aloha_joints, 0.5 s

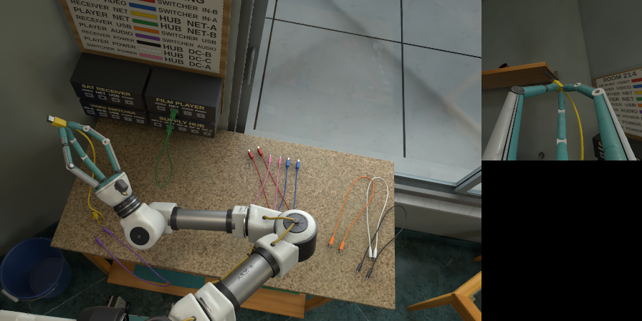R joints 83 48 -106 136 -64 -56 -106, 448 78 596, 58 67 46, 79 -32 -53, 8, tips 0 -15 199, 7 4 200, -8 4 200. Torso joints 451. Base. Camera 17 -293 1419, 45 -3 -89, 11 -99 8
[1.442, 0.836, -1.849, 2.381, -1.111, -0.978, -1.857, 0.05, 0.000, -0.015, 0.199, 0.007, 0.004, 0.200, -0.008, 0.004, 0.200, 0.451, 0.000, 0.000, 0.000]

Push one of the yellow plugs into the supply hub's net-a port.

[1.252, 0.788, -1.816, 2.290, -1.183, -1.370, -1.918, 0.00, 0.000, -0.015, 0.199, -0.005, 0.002, 0.196, 0.004, 0.002, 0.196, 0.451, 0.000, 0.000, 0.000]
